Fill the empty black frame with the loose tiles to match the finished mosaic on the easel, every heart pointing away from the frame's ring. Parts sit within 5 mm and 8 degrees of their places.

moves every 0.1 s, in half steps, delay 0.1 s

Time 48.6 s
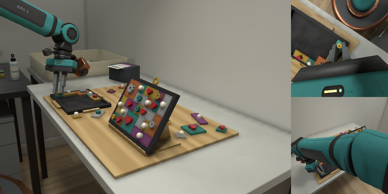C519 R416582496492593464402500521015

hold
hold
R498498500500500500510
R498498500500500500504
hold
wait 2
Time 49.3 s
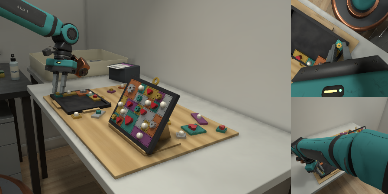C519 R415582496492593463402500521019

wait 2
R500478498
R501458496
R513440486504502499500
R527436473509502498500
R551442450513504496500
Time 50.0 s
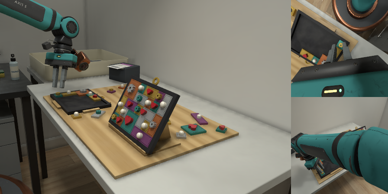C519 R418573494492594466402500522019

R571454432517504496500
R584468422519504494500
R591480417519504494500
R592490416518504493500
R592496414518504494500
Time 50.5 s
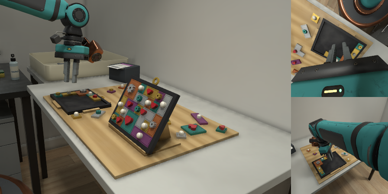C519 R437566477494598481403499525019

R591504414518504493500
R590512417517504493500
R585524421517504492500
R575534429517504493500
R554544448513504495500
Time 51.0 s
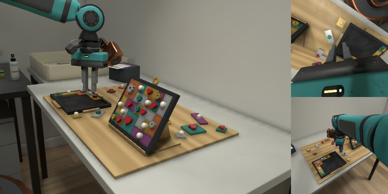C519 R457570458498600496404499529019

R535546466507502496500
R515536485
R505520494
hold
hold
